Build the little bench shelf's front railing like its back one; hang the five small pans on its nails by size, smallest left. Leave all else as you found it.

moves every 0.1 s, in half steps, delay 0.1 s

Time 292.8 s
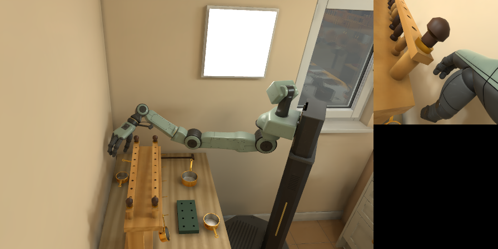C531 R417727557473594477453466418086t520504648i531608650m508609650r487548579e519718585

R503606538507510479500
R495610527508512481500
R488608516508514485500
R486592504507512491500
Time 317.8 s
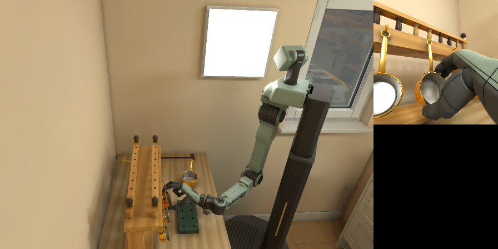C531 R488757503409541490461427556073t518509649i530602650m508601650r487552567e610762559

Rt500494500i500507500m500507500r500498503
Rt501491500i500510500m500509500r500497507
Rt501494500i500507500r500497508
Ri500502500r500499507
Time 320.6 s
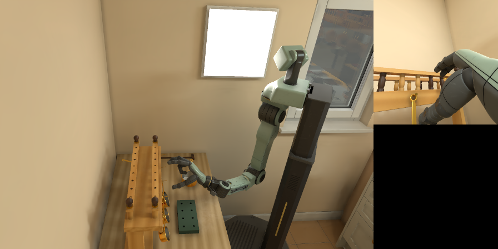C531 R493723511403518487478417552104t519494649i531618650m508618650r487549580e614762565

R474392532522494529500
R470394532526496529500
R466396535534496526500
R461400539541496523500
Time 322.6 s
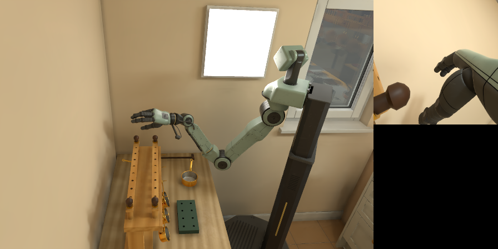C531 R445681560405532502473424441104t519494649i531618650m508618650r487549580e563745576

R453562573537500457500
R462566565537496455500
R475570558534490453500
R484572550530484454500
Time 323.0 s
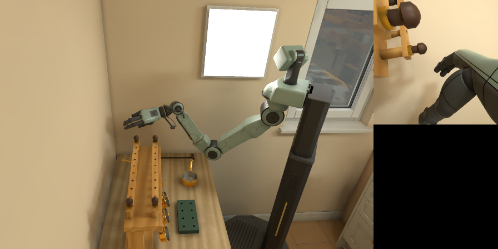C531 R434696578420558517452456424104t519494649i531618650m508618650r487549580e549733584

R495576541526480454500
R503578536524476454500
R512584529523470457500
R519590522519466457500
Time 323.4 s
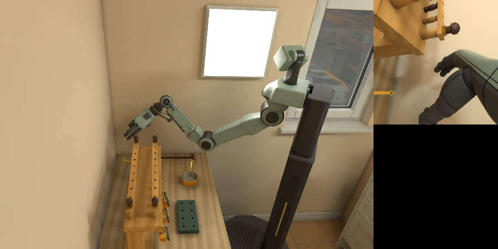C531 R433716590444579524456496410104t519494649i531618650m508618650r487549580e540721589

R524598517513466460500
R528604515507468463500
R527608509504472469500
R523608505501476476500
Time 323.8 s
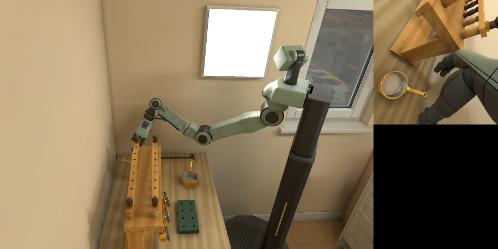C531 R439738594464591521483516403104t519494649i531618650m508618650r487549580e535714592

R516600502500484484500
R510586501499492492500
R506566499
R502546500500500500500
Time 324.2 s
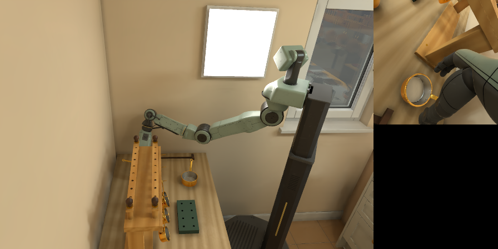C531 R443760594474595517498517401104t519494649i531618650m508618650r487549580e535713593

R500524500
hold
R500500500
hold
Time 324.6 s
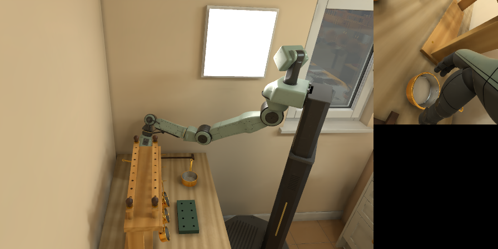C531 R443767594474595517498517401104t519494649i531618650m508618650r487549580e536714593

hold
R500508500
R502520498
R502528498
R500530500t500501500i500499500m500499500
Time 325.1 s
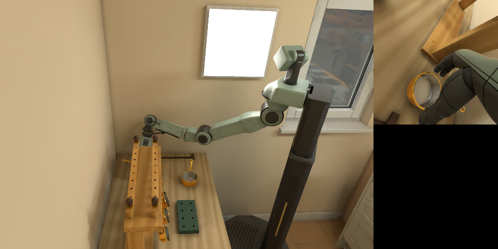C531 R443769594474595517498517401104t519494649i531618650m508618650r487549580e536715592

R500528500t500505500i500496500m500496500
R502524500500502500500t500505500i500495500m500495500
R502516500t500505500i500495500m500495500
Rt500505500i500495500m500495500
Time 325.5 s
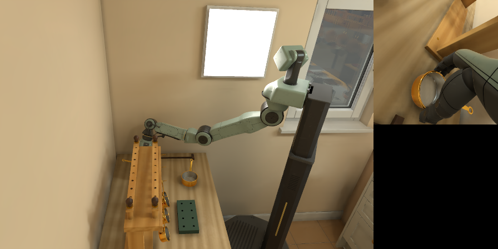C531 R443775594474595517498517401096t519498649i530614650m508614650r487549580e536716592

Rt500505500i500495500m500495500
Rt500501500i500495500m500495500
Rt500499500i500495500m500495500
Ri500495500m500495500
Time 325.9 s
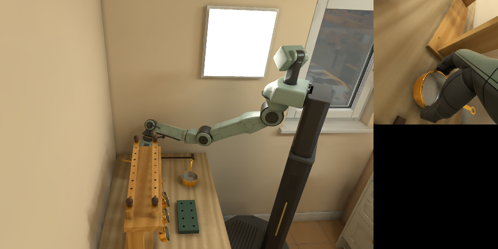C531 R443776594474595517498517401086t520503649i530608650m508608650r487549580e537716592

Ri500501500m500495500
Rt500503500i500499500m500499500
Rt500518500i500492500m500494499r500500498
Rt501532499i499485500m500487498r500500496
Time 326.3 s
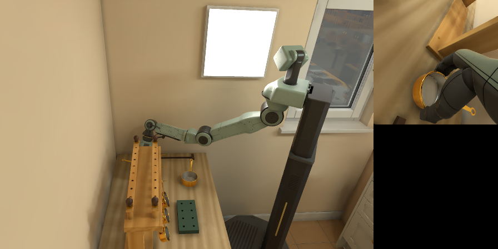C531 R443776594474595517498517401084t520502649i531605650m508605650r487549579e537716592

Rt502538497i499481499m500482497
Rr500500496
Rt502538496i498479499m500480497r500500497
R500486500r500500497
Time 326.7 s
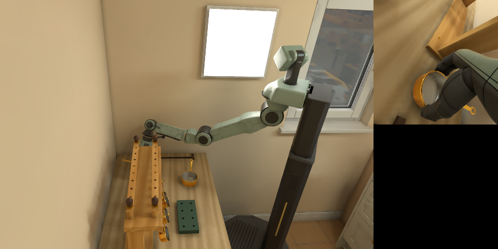C531 R443776594474595517498517401080t520505649i531604650m508604650r487549574e537716592

R500466500r500501497
R498442502501500504500
R497426508501500508500r500501497
R502424516504500514500
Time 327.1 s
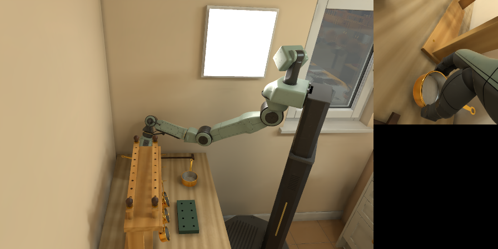C531 R443769594473595517497517402080t520505649i531604650m508604650r487550571e537716592

R511430519505500520500r500501497
R516436518505500522500
R526450515507500521500
R538470511509502521500
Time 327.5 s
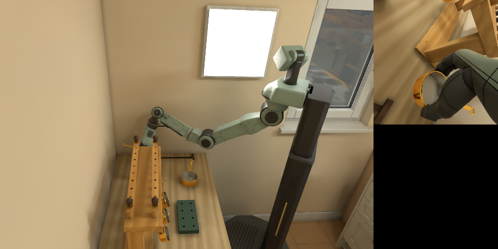C531 R444753598461590520495520402080t520505649i531604650m508604650r487551568e541722593

R547482508511502521500
R556496499513500521500
R567514485512498519500
R574526476512498519500
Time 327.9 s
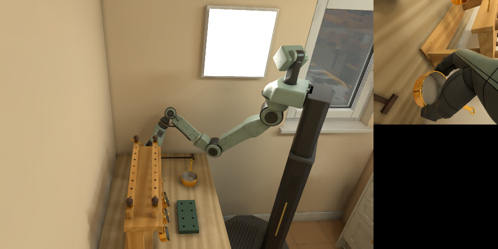C531 R454748600447580527490526404080t520505649i531604650m508604650r487551568e553735591

R576534466512498519500
R577544456512496517500
R574548446510494517500
R568546437511492519500
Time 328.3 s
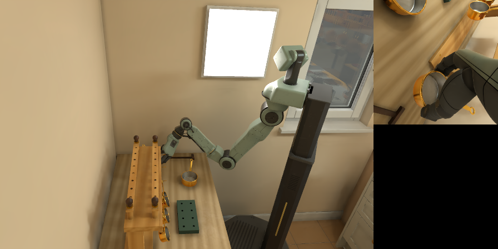C531 R472757592434567533488534407079t520505649i531604650m508604650r487551568e575751583

R565544429511490521500
R560538420509486523500
R557528412508484527500
R550512403506482533500
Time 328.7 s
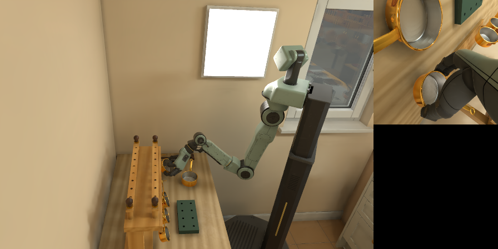C531 R485765575421552532490540409079t520505649i531604650m508604650r487551568e601761573

R543496396503480538500
R535478397499480542500
R524462404495482543500
R512454420493484537500
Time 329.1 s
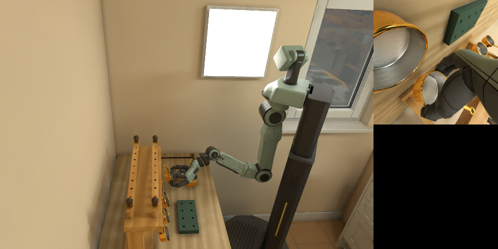C531 R494762552406526521490539408079t520505649i531604650m508604650r487551568e626762570

R498458440492488531500
R481476464494494519500
R472496485
R477500497
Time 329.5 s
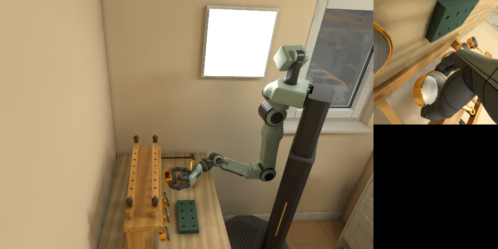C531 R492754540401509515489533406079t520505649i531604650m508604650r487551568e632762572

R492500499500498500500
R500498500
hold
R498500500
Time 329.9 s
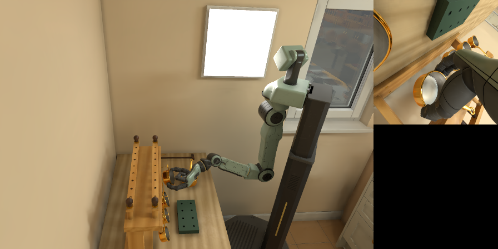C531 R490754540401509514490533406079t520505649i531604650m508604650r487551568e629762571

R492502499
R486504498
R484504498
R484502498
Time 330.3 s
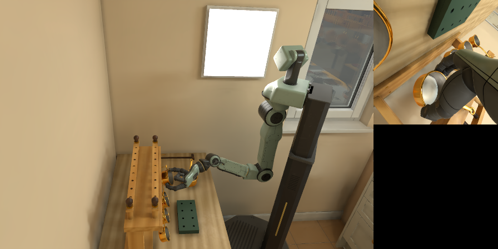C531 R488755540401509514490533406079t520505649i531604650m508604650r487551568e628762571

R484500498
R486502500
R492502499
hold
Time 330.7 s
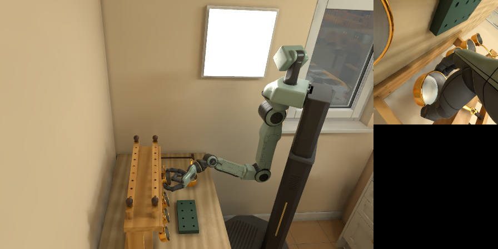C531 R485755539401509514490533406079t520505649i531604650m508604650r487551568e624763571

hold
hold
R500502500
R500504500t500528498i499485499m500485497r500501500
R500504502t500510500i500495500m500495499
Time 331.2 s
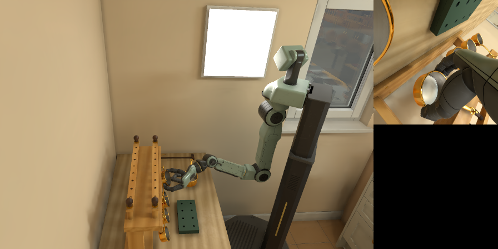C531 R484756539401509514490533406080t520505649i531604650m508604650r487551568e624763570

R500502502t500499500i500501500m500501500r500499500
R500502500r500499500
Ri499500500
R502500500t499500500i499500500m500501500
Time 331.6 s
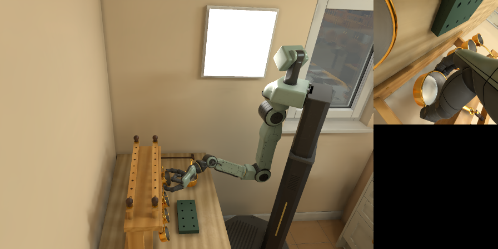C531 R484756539401509514490533406084t520503649i531606650m508606650r487550568e624763571

Rt500498500i500503500m500503500
Rt499494500i500508500m500508500r500499503
Rt499493500i500510500m500509500r500499506
Rt500497500i500508500m500505500r500499506
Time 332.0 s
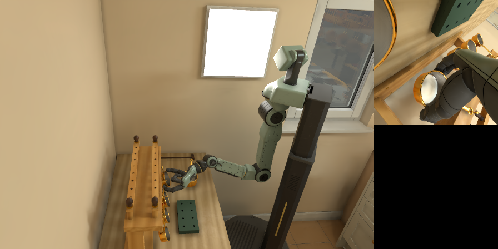C531 R485756539401509514490533406095t520499649i531613650m508612650r487550569e624763571

Ri500502500r500499507
Rt500501500i500498500r500499506
Rm500499499
R516498498r500500502
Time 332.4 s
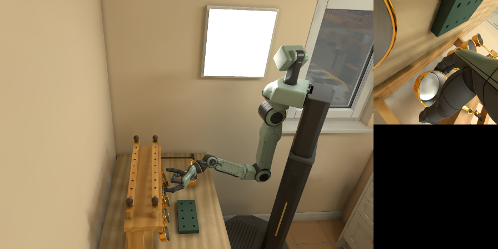C531 R485756539401509514490533406100t520497649i531617650m508616650r487548577e624763571

R534496496t500498500i500501500m500501500r500500501
R549494492498500500500t500495500i500504500m500505500
R555492489496500502500t500493500i500506500m500507500
R535478475485496508500m500505500
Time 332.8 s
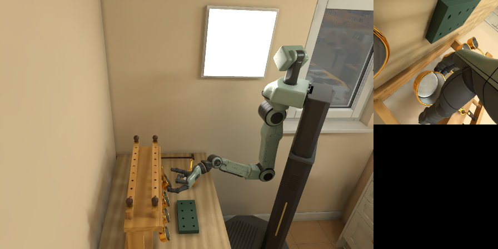C531 R493755538401509513490532406107t519493649i531619650m508619650r487548579e631762572

R509458461469494512500
R492442457456494516500
R489430459448494519500
R492424471446498519500
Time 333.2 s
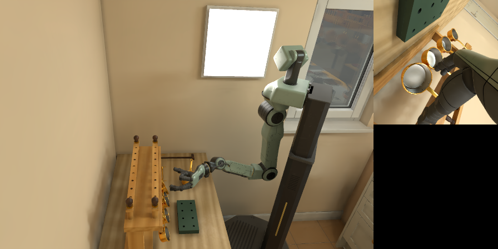C531 R495745530400502509491505401113t519490648i531622650m508622650r487548579e635761573

R494422485444502517500
R492426501445506513500
R492432515447508511500
R493444523453510508500
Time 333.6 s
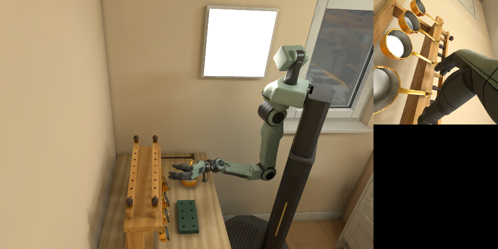C531 R493728528401495512490463407113t519490648i531622650m508622650r487548579e633762574

R493458527460510503500
R494464529464510503500
R495466537460514499500
R494468549453518494500
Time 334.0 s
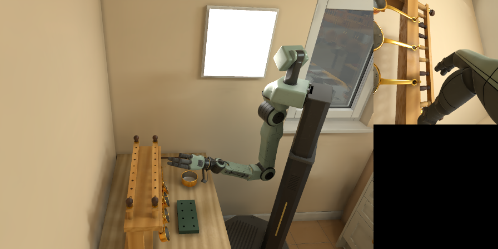C531 R492720535402498521485436425113t519490648i531622650m508622650r487548579e631762574

R493476557452522488500
R493488568449524482500
R495502567449524476500
R500514563454522474500
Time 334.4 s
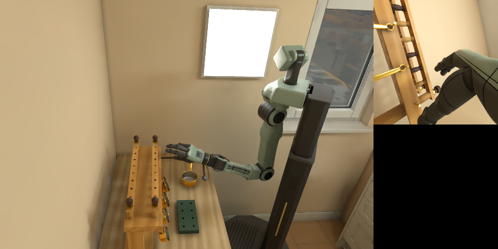C531 R491717546406514532471418450113t519490648i531622650m508622650r487548579e630762573

R503524558460522469500
R509534553461520463500
R514540545462516457500
R519546536466510452500
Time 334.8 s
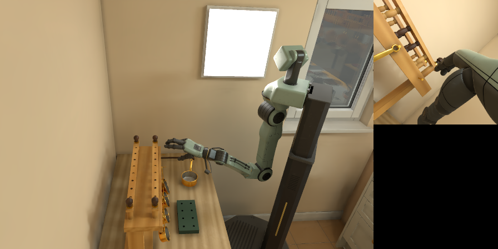C531 R492723559419546536446417485113t519490648i531622650m508622650r487548579e627762572

R524552527470506452500
R531552518473502449500
R538554511477498447500
R541554509479492444500
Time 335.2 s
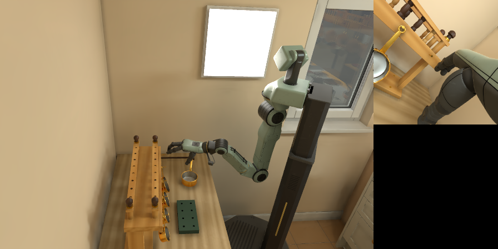C531 R500738565448583522416446506113t520490648i531622650m508622650r487548579e620763570

R545554508479490444500
R550556510481488446500
R548562510483486450500
R534570512489490461500
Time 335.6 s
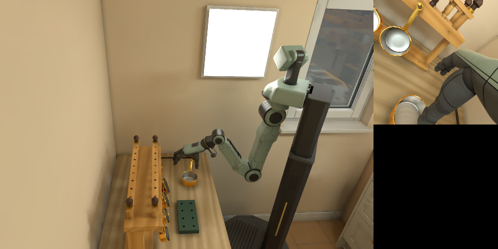C531 R512751566484599505401484503113t520490648i531622650m508622650r487548579e610762569

R519570510493494475500
R509556505
R502536502
R500516500
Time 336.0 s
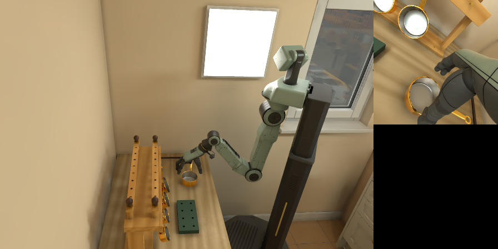C531 R516765567500600500400500499113t520490648i531622650m508622650r487548579e612762570

R500506500
hold
hold
hold
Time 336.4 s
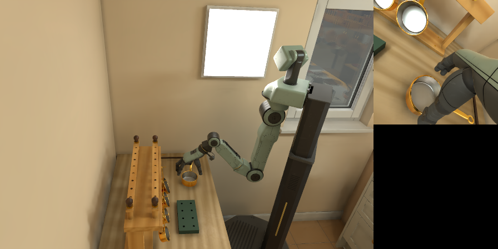C531 R516766567500600500400500499113t520490648i531622650m508622650r487548579e614762570

R502510500
R502522500
R500528500
R500530500t500503500i500498500m500498500
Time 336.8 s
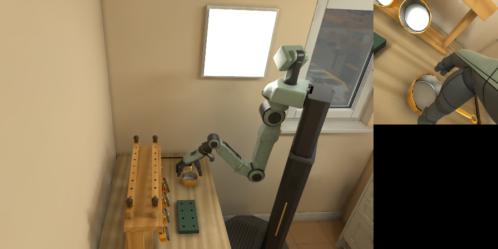C531 R517768567500600500400500499113t520490648i531622650m508622650r487548579e616763570

R500528500t500506500i500495500m500495500
R500520500t500506500m500495500
R502512500t500505500i500496500m500495500
Rt500506500i500496500m500495500
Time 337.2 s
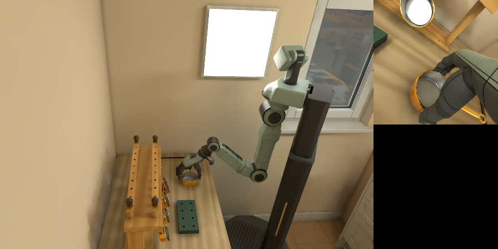C531 R517775567500600500400500499102t520496649i531617650m508618650r487548579e620763570

R500500500t500506500i500496500m500495500
Rt500506500i500496500m500495500
Rt499500500i500496500m500495500
Rt500502500i500501500m500499500
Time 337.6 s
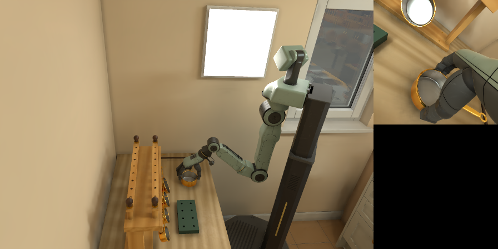C531 R517775567500600500400500499091t520501648i531612650m508612650r487548579e620763570

Rt500516501i499495501m500494500r500500499
Rt501531499i499488501m500488499r500500496
Rt502540497i499482501m500482499
Rt502538496i499482500m500481498r500500496
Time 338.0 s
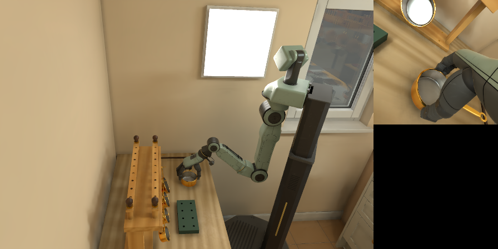C531 R517775567500600500400500499088t520504649i531612650m508612650r487548577e620763570

Ri499481500m500480498r500500497
Rr500500497
Rr500501497
hold
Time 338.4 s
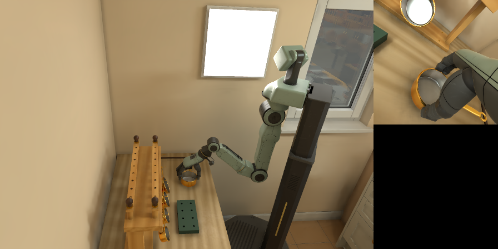C531 R517775567500600500400500499087t520505649i531612650m508611650r487548573e620763570

Rr500501497
R500498500
R500482500r500501497
R500464500
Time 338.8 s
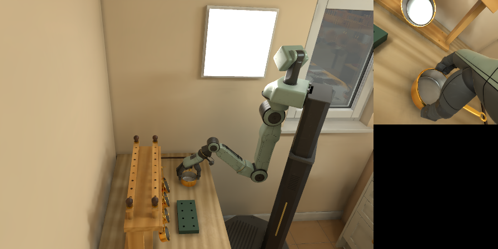C531 R517774567500600500400500499087t520505649i531612650m508611650r487550569e620763570

R492448499504490503500
R482438498509478509500r499502499
R480438499514468514500
R480442501519460520500
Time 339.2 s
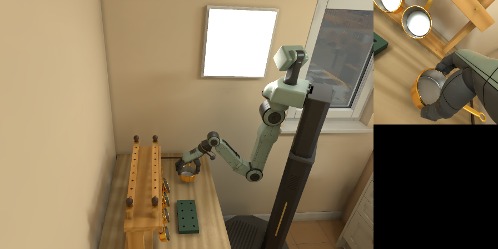C531 R514763567495600505401495488087t520505649i531611650m508611650r486552567e613762570

R484448500523456519500
R492456499523454519500
R496466501523454519500
R500474502525454519500
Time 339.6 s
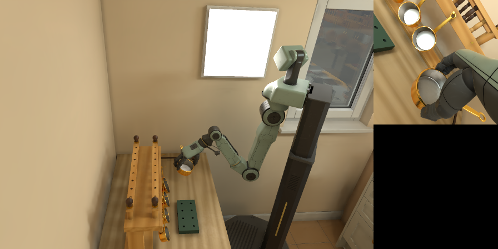C531 R510752567476596516413486453087t520505649i531611650m508611650r486552567e608762571

R504482501525456519500
R506488499525456519500
R506494499527456519500
R506500497527456519500
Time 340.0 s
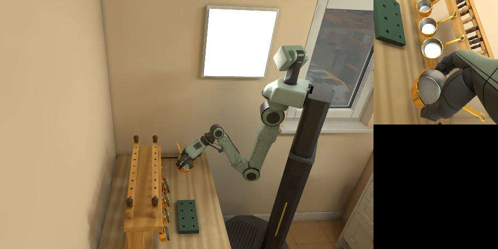C531 R510748568456587523436487424087t520505649i531611650m508611650r486552567e610762571

R503506496525456519500
R501510496525456519500
R497514494525456521500
R491516493525456523500
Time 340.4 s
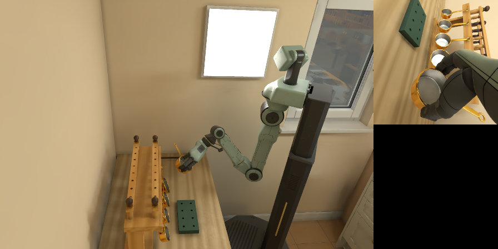C531 R510750567436574520467497406087t520505649i531611650m508611650r486552567e614762571

R481518492526458527500
R473518491526460527500
R463518493526462529500
R453516494526464529500
